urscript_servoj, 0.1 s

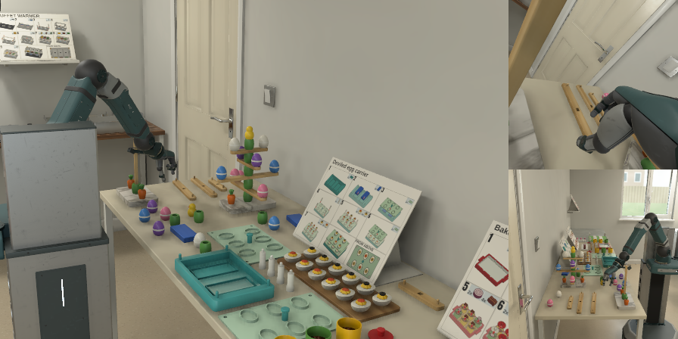R joints 54 30 112 -13 2, 430 -487 104, 16 -19 -97, 55 -80 24, 28, tips 15 17 125, 15 76 126, 6 44 75. Torso joints 576. Base. Camera -1670 151 745, 87 -42 -27, -43 -90 3
servoj([0.9480, 0.5255, 1.9511, -0.2251, 0.0302])
rq_move(182)
set_thumb([0.015, 0.017, 0.125])
set_index([0.015, 0.076, 0.126])
set_middle([0.006, 0.044, 0.075])
set_torso([0.576])
set_base([0.000, 0.000, 0.0000])

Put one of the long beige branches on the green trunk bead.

servoj([0.9730, 0.6218, 1.7805, -0.1343, 0.1774])
rq_move(183)
set_thumb([0.015, 0.018, 0.124])
set_base([0.000, 0.000, 0.0005])
